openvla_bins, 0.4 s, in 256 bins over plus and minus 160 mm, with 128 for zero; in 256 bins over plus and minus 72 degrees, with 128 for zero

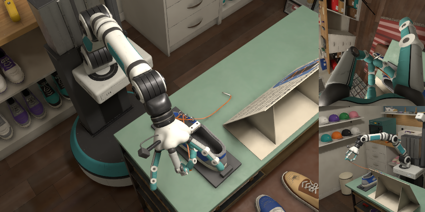R 74 175 917, 40 89 23, 18 -32 93, 3, tips 0 -8 133, 94 -31 143, 7 8 133, -7 7 133, -93 -30 143. Base. Camera 1114, -8 -58 -81

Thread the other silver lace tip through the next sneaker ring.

137 173 147 128 125 129 0 128 128 128 128 128 128 128 128 128 128 128 128 128 128 128 128 128 128
